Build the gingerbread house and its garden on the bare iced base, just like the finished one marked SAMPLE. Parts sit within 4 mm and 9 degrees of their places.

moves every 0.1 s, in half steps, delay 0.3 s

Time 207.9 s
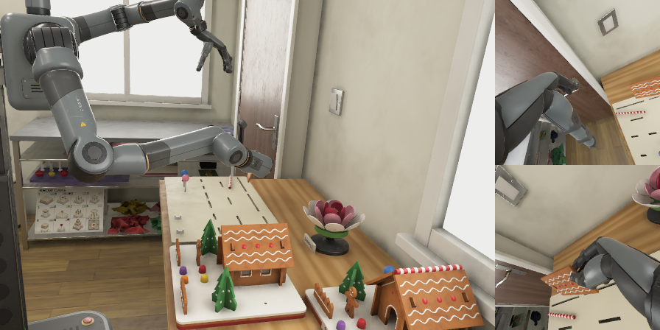C517 R522590552495533594593536492000t517539623i524556624m506556624r486543556e420571466 L476522616500600500412500452096t517513622i529394623m506393625r482393621e378484652

R504486424486530512500
R501484419487532510500
R497484417489532509500
R494484412491532505500
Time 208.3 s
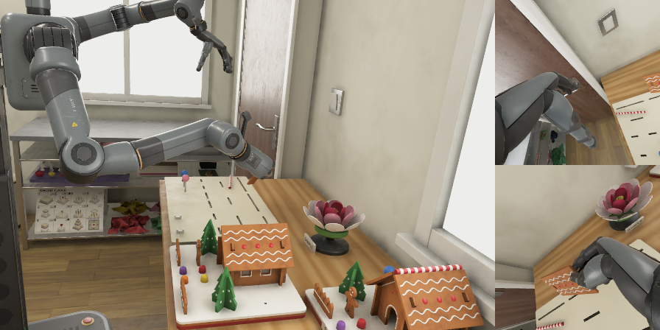C517 R524588536509544590583546469000t517539623i524556624m506556624r486543556e417570462 L476522616500600500412500452096t517513622i529394623m506393625r482393621e378484652

R488486410494534501500
R484486409496536497500
R482488411499534494500
R477488414503534492500
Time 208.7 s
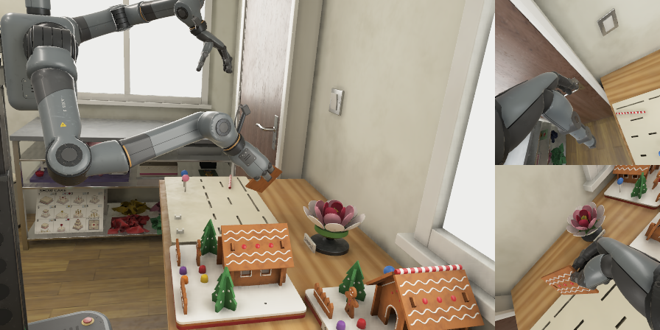C517 R524585517527552581570547446000t517539623i524556624m506556624r486543556e411570458 L476522616500600500412500452096t517513622i529394623m506393625r482393621e378484652

R475490418508534489500
R472490422510532487500
R472492426512530487500e434512511
R471492430514528486500e437510518
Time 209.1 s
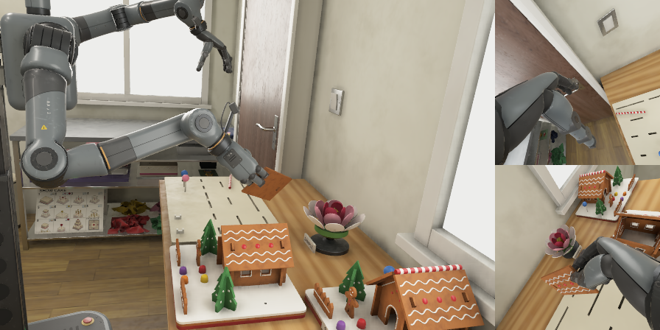C517 R520582497550552570554544429000t517539623i524556624m506556624r486543556e399573457 L476522615500600500412500452096t517513622i529394623m506393625r482393621e378484652

R471494433516528484500e438512528
R468494439520526485500e441512534
R467496443522526485500e445508535
R469500445522524485500e447498519
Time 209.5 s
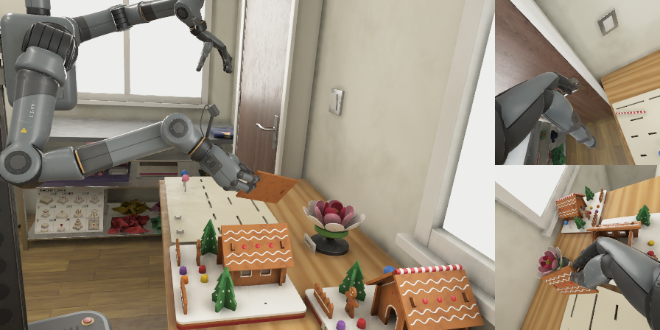C517 R514580480569540560541546421000t517539623i524556624m506556624r486543556e385576460 L476522615500600500412500452096t517513622i529394623m506393625r482393621e378484652

R471506448522522485500e449488501
R469512447522520485500e449488501
R466518449522518487500e453494516
R464534449518514488500
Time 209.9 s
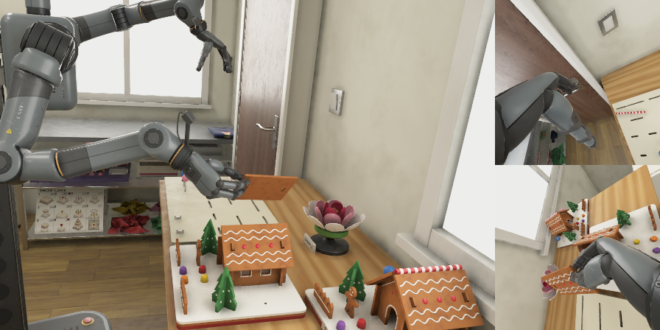C517 R508578468582525551533553421000t517539623i524556624m506556624r486543556e372577466 L476522615500600500412500452096t517513622i529394623m506393625r482393621e378484652

R466552451513508492500
R477560465
R489558480502502498500
R495542493
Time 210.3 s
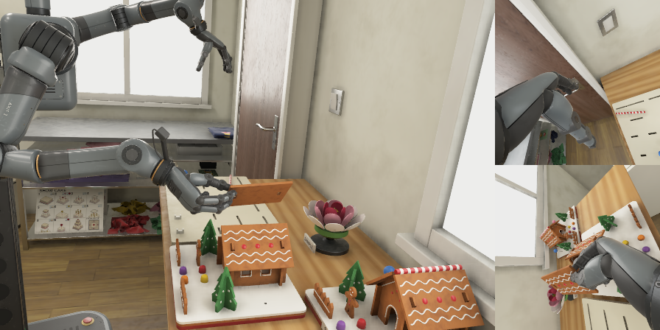C517 R500582455591507540528562427000t517539623i524556624m506556624r486543556e362575468 L475522615500600500412500452096t517513622i529394623m506393625r482393621e378484652

R498524500
R500514502
R500510500
R500506500
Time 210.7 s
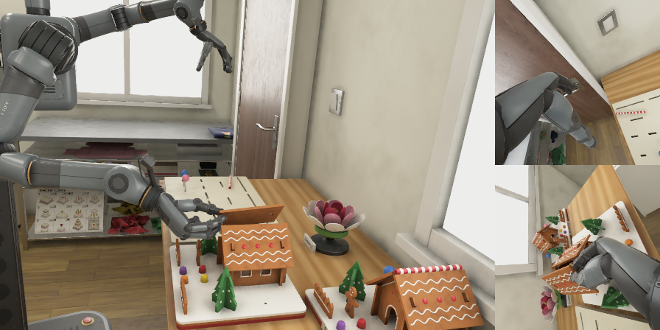C517 R497594449592503539528564428000t517539623i524556624m506556624r486543556e359575471 L476522615500600500412500452096t517513622i529394623m506393625r482393621e378484652

hold
hold
hold
hold
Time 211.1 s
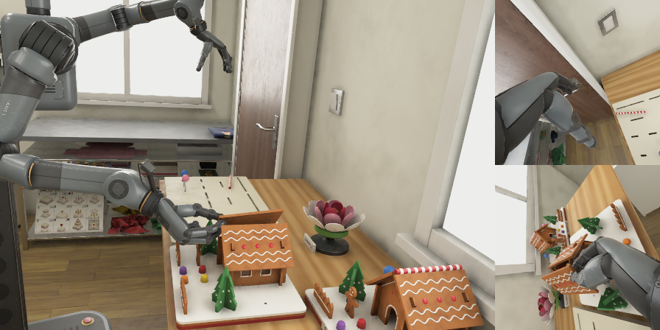C517 R497596450592504539528564428000t517539623i524556624m506556624r486543556e360575472 L475522616500600500412500452096t517513622i529394623m506393625r482393621e378484652

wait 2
R500500498501502506500
R500500498505506511500
R500498498503506510500e504500497
R498500498501504506500
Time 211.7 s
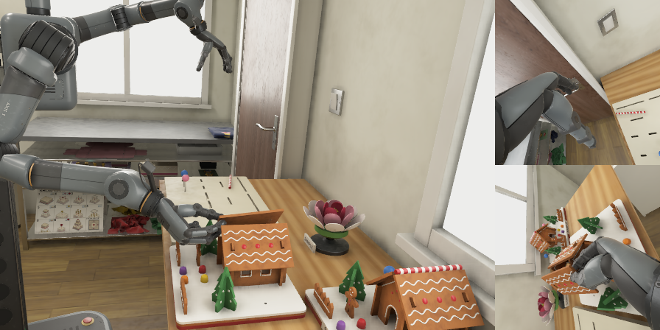C517 R497597449592504538527564428000t517539623i524556624m506556624r486543556e360575472 L476522615500600500412500452096t517513622i529394623m506393625r482393621e378484652

R499502496
R501506494
R503506494
R503506494
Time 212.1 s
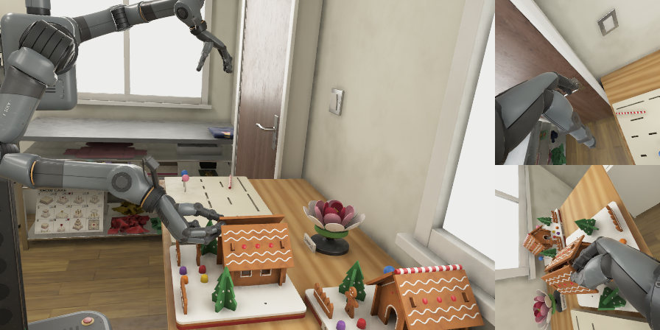C517 R497597449593509535520567428000t517539623i524556624m506556624r486543556e360575471 L476522616500600500412500452096t517513622i529394623m506393625r482393621e378484652

R501506494t504524490m500487494
R501506494
R501506494
R501506494
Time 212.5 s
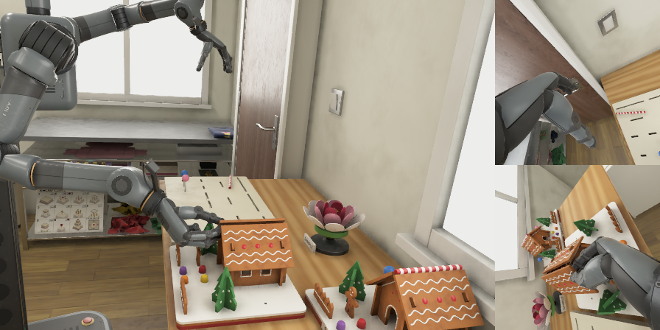C517 R497598447593509535520567429000t517539623i524556624m506556624r486543556e361575471 L476522615500600500412500452096t517513622i529394623m506393625r482393621e378484652

hold
hold
R500500498
hold
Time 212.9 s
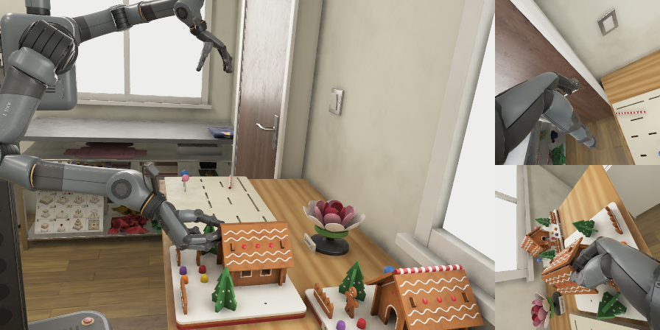C517 R497599446593509535521567429000t517539624i524556624m506555624r486543556e361575470 L475522615500600500412500452096t517513622i529394623m506393625r482393621e378484652

hold
Rt502519493i499490496m500490495
Rt501507498i500497499m500497499
Rt500499500i500501500m500501500
Rt500499500i500501500
Rt500499500i500502500m500502500
Rt500498500i500502500m500502500
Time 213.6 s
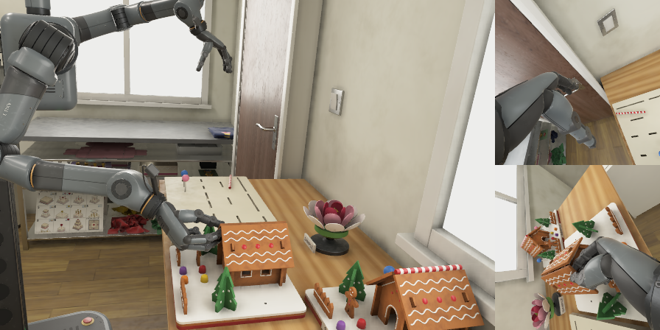C517 R498599446593509535520567429001t517538624i524556624m506555624r486543556e362575470 L475522616500600500412500452096t517513622i529394623m506393625r482393621e378484652

Rt500494499i501506500m500506500r500499502
Rt500494499i500505500r500499505
Ri500503500r500498506
Rt500498500r500498506
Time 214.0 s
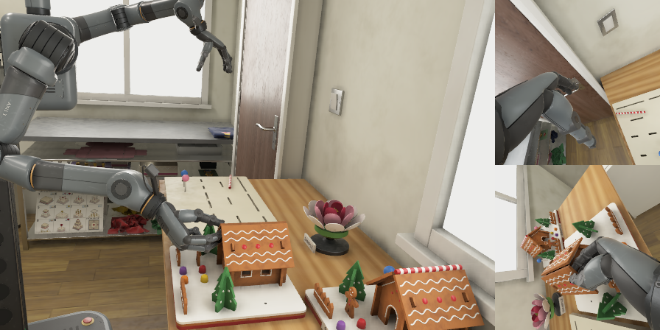C517 R498600446593509535520567429006t517536624i525558624m506558625r486543556e362575470 L475522615500600500412500452096t517513622i529394623m506393625r482393621e378484652

Rr500499505
R498500500500500502500r500500504
hold
R500500500500500500500
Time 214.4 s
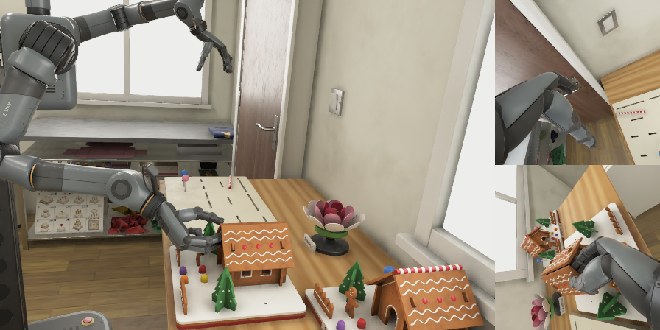C517 R498600446593509535520567429016t517530623i525563624m506563625r487540563e362575470 L476522615500600500412500452096t517513622i529394623m506393625r482393621e378484652

hold
R498500500
R490498497
R483496494
R477482491
